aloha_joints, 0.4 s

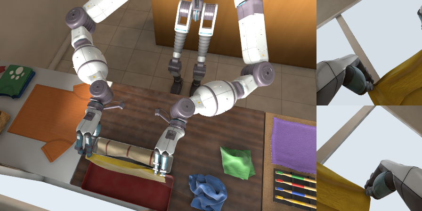R joints 95 46 -74 89 -12 -40 87, 1007 -250 1043, 77 0 -64, 64 0 77, 0, tips 21 47 154, 30 61 154, 6 58 153. L joints 82 24 -54 88 -17 -48 67, 1001 41 1032, 77 -4 -64, -63 4 -77, 0, tips 20 -46 154, 30 -62 155, 4 -60 154. Torso joints 435. Base. Camera 1101 118 1812, -42 -17 -89, -26 96 -7
[1.429, 0.420, -0.951, 1.527, -0.294, -0.839, 1.172, 0.00, 0.020, -0.046, 0.154, 0.030, -0.062, 0.155, 0.004, -0.060, 0.154, 1.659, 0.808, -1.284, 1.555, -0.201, -0.707, 1.527, 0.00, 0.021, 0.047, 0.154, 0.030, 0.061, 0.154, 0.006, 0.058, 0.153, 0.435, 0.000, 0.000, 0.000]

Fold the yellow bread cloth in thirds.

[1.385, 0.420, -0.950, 1.526, -0.358, -0.819, 1.212, 0.00, 0.025, -0.079, 0.140, 0.028, -0.041, 0.146, 0.006, -0.051, 0.149, 1.616, 0.806, -1.286, 1.553, -0.279, -0.707, 1.585, 0.00, 0.025, 0.082, 0.140, 0.028, 0.042, 0.145, 0.007, 0.051, 0.149, 0.435, 0.000, 0.000, 0.000]
